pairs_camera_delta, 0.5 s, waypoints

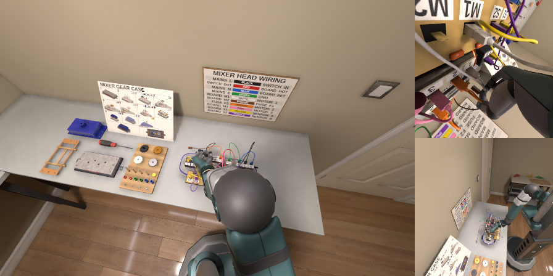R -4 59 807, 36 -61 71, -93 -15 34, 0, tips 18 41 107, 19 51 109, 7 45 62. Base. Head 82 58. Camera 855, 0 -53 -85

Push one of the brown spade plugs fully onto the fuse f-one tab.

position x=-1 y=+3 z=+3 grip=+1 thumb thumb_x=+2 thumb_y=+14 thumb_z=-9 index index_x=+3 index_y=-13 index_z=-9 middle middle_x=+0 middle_y=+0 middle_z=+0 | base forward=+0 left=+0 turn_left=+0.0
